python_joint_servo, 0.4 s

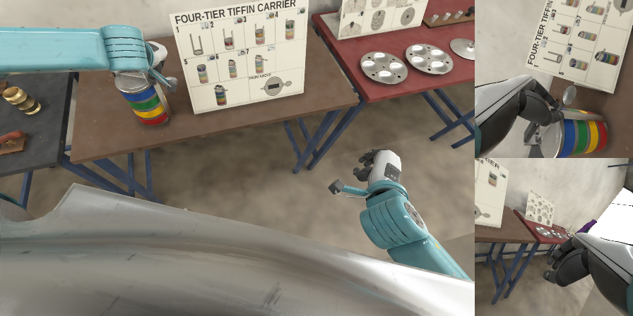R joints -6 40 -34 136 -29 -77 82, 386 -240 132, 41 3 -91, 82 -45 35, 13, tips 15 33 124, 21 61 125, 5 60 125. L joints 81 62 -96 117 29 -75 65, 497 341 192, 6 36 -93, -100 -4 -8, 0, tips 15 -35 125, 16 -57 126, 6 -44 70. Torso joints 383. Base. Camera 104 14 618, 43 10 -90, 23 -97 0
right.servo_j([-0.096, 0.691, -0.596, 2.366, -0.498, -1.345, 1.439])
right.gripper.move(0.013)
right.move_thumb(0.015, 0.033, 0.124)
right.move_index(0.021, 0.061, 0.125)
right.move_middle(0.005, 0.060, 0.125)
left.servo_j([1.411, 1.075, -1.683, 2.035, 0.498, -1.317, 1.130])
left.gripper.move(0.000)
left.move_thumb(0.015, -0.035, 0.125)
left.move_index(0.016, -0.057, 0.126)
left.move_middle(0.006, -0.044, 0.070)
torso.move(0.383)
base.move(0.000, 0.000, 0.000)

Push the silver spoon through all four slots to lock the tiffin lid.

left.gripper.move(0.008)
left.move_thumb(0.015, -0.031, 0.125)
left.move_index(0.015, -0.063, 0.126)
left.move_middle(0.006, -0.044, 0.072)
